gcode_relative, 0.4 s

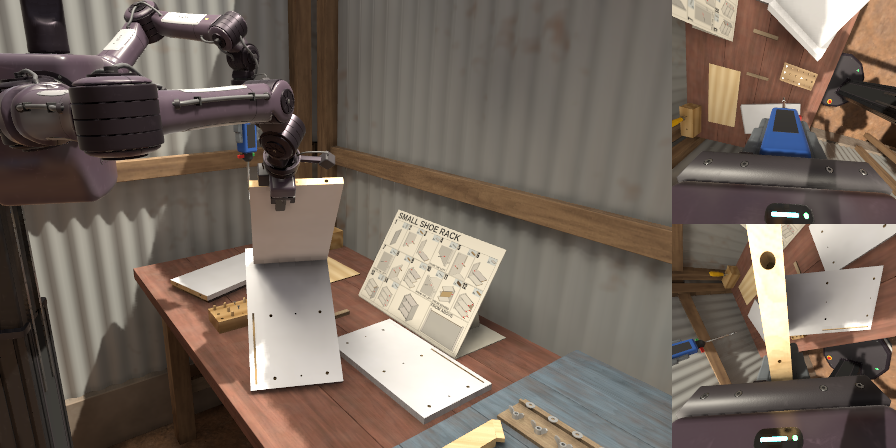R 479 -98 429, 5 66 -75, -5 -75 -66, 16. L 443 271 512, 0 0 -100, -85 -52 0, 42. Base. Camera 346 -1115 711, 23 92 -31, 97 -24 1

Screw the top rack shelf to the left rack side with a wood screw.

T1 G91 G1 X-6.6 Y-82.4 Z-1.5 A10.6 B-1.2 C-0.4 S0.0
T2 G91 G1 X0.1 Y-0.4 Z0.0 A0.1 B0.0 C0.0 S31.8
